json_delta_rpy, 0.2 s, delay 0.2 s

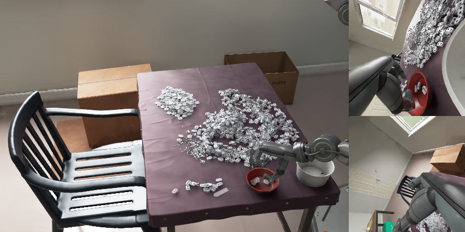R 732 3 547, -8 99 -12, 93 3 -37, 114, tips 18 -13 147, 25 124 148, 5 125 149, -15 125 145, -33 123 122. L 417 466 48, 31 46 -83, -94 26 -21, 20, tips 20 -29 129, 20 -81 129, 7 -53 85, -12 -47 74, -26 -48 66. Camera 109 1273 921, 50 -62 -60, -79 -61 -3

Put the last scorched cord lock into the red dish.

{"left": {"position": {"x": -17.2, "y": -10.0, "z": 32.7}, "little": {"little_x": -0.2, "little_y": 0.3, "little_z": 2.0}}}
